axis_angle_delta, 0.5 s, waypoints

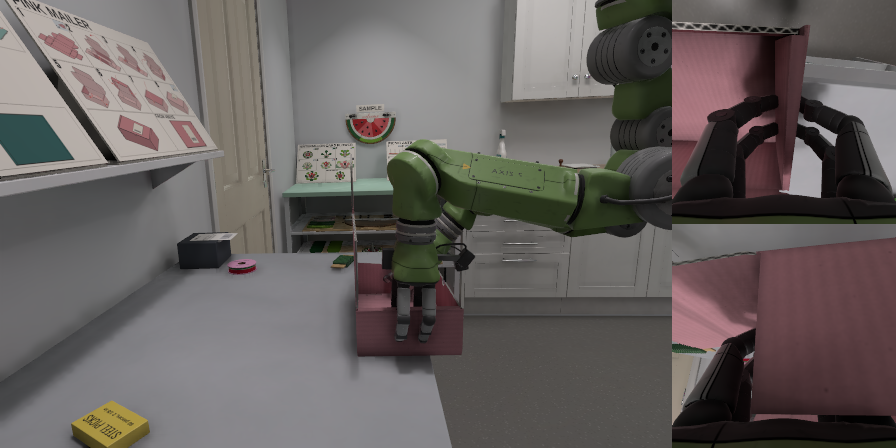R 546 -140 891, 67 -1 -74, 2 100 0, 0, tips 19 -4 147, 18 8 145, -18 3 144, -18 -10 146. L 534 101 900, 6 1 -100, -6 100 1, 11, tips 18 15 144, 18 -12 143, -18 -12 143, -18 14 144. Base. Camera 588 723 1215, 9 -97 -22, -100 -8 -4

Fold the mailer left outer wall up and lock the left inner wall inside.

right position: -0.1 -0.1 -0.7; rotation: 0.08 0.94 0.34 0.5; gripper: 0.1; thumb: 0.2 2.3 -1.3; index: -0.2 -3.6 -2.6; middle: -0.2 -2.9 -1.9; ring: -0.3 3.2 -1.8
left position: 0.1 0.3 -0.1; rotation: 0.44 0.89 0.09 0.4; gripper: 0.0; thumb: 0.0 -1.1 -0.4; index: 0.0 1.7 -0.7; middle: 0.0 2.0 -0.9; ring: 0.0 -1.9 -0.8
base: 0.0 0.0 0.0
